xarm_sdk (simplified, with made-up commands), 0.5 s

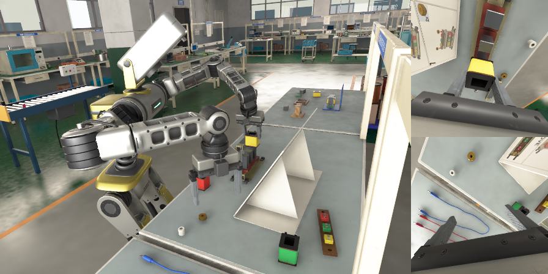R 379 -370 193, 0 0 -100, 87 50 0, 110. L 475 167 149, 10 29 -95, -94 34 0, 54. Base. Camera 467 -997 612, -16 91 -37, 99 15 -6
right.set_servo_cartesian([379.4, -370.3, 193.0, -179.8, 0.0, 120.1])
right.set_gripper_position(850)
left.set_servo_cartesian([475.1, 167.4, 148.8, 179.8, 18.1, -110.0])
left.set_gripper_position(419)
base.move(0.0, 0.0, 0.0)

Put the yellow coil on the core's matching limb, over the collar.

right.set_servo_cartesian([379.3, -370.4, 193.0, -179.8, 0.0, 120.1])
left.set_servo_cartesian([474.3, 166.2, 135.6, 179.7, 18.3, -110.0])
left.set_gripper_position(335)
